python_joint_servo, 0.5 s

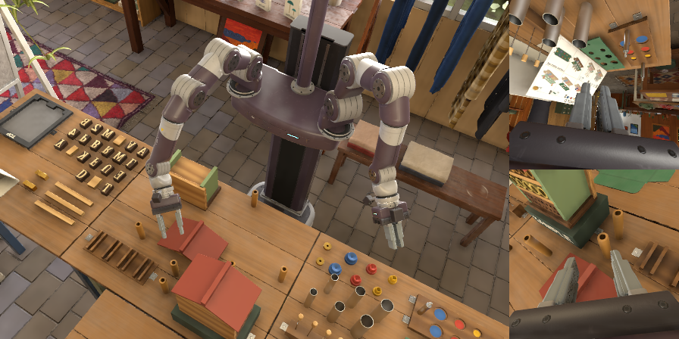R joints 8 52 42 55 -85 -41 -133, 623 -120 155, 52 58 -62, 70 -71 -8, 47. L joints 50 8 45 112 0 -36 0, 348 524 282, 50 58 -65, -76 65 1, 14. Torso joints 833. Base. Camera 1071 366 1352, -55 -26 -80, -50 87 6
right.servo_j([0.140, 0.899, 0.740, 0.961, -1.490, -0.713, -2.324])
right.gripper.move(0.047)
left.servo_j([0.864, 0.137, 0.792, 1.963, 0.001, -0.622, -0.007])
left.gripper.move(0.014)
torso.move(0.833)
base.move(0.000, 0.000, 0.000)

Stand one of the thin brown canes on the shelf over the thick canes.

right.servo_j([0.082, 1.071, 0.687, 0.795, -1.438, -0.664, -2.378])
left.servo_j([0.865, 0.136, 0.792, 1.965, -0.001, -0.623, -0.006])
